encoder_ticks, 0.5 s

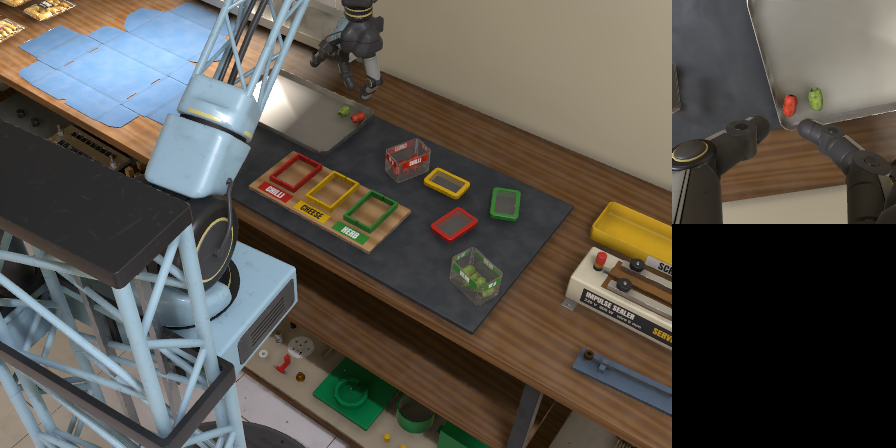R joints -4 50 12 82 -13 49 -47, 823 148 123, -1 -1 -100, 38 92 -1, 27, tips 0 -26 176, 30 125 157, 0 24 178, -30 122 159. Torso joints 488. Base. Camera -445 -563 1119, 61 37 -70, 52 -86 0
2006,2622,2183,2986,1901,2606,1508,27,0,-26,176,30,125,157,0,24,178,-30,122,159,488,0,0,2048

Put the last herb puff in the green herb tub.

2012,2693,2263,2910,1803,2634,1214,28,0,-26,176,30,125,156,0,24,178,-30,126,156,488,0,0,2048
